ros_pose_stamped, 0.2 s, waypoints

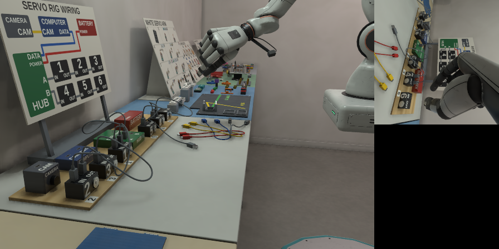R 621 -25 205, 69 -15 -71, 37 91 16, 3, tips 29 45 177, 30 86 178, 8 53 98, -14 52 85, -30 52 79. Base. Camera 408 1161 344, 22 -94 -28, -97 -23 1
pose: {position: {x: 0.6215, y: -0.0248, z: 0.2046}, orientation: {x: 0.206, y: 0.901, z: 0.002, w: 0.382}}
gripper: {position: 0.0027}
thumb: {thumb_x: 0.0293, thumb_y: 0.0454, thumb_z: 0.1768}
index: {index_x: 0.0299, index_y: 0.0861, index_z: 0.1779}
middle: {middle_x: 0.0079, middle_y: 0.0525, middle_z: 0.0977}
ring: {ring_x: -0.0139, ring_y: 0.0522, ring_z: 0.0851}
little: {little_x: -0.0300, little_y: 0.0522, little_z: 0.0794}
base: {forward: 0.0000, left: 0.0000, turn_left: 0.000}

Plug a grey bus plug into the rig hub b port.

pose: {position: {x: 0.6146, y: 0.0163, z: 0.1987}, orientation: {x: 0.229, y: 0.886, z: 0.029, w: 0.402}}
gripper: {position: 0.0025}
thumb: {thumb_x: 0.0292, thumb_y: 0.0452, thumb_z: 0.1773}
index: {index_x: 0.0301, index_y: 0.0853, index_z: 0.1779}
ring: {ring_x: -0.0140, ring_y: 0.0515, ring_z: 0.0857}
little: {little_x: -0.0291, little_y: 0.0523, little_z: 0.0794}
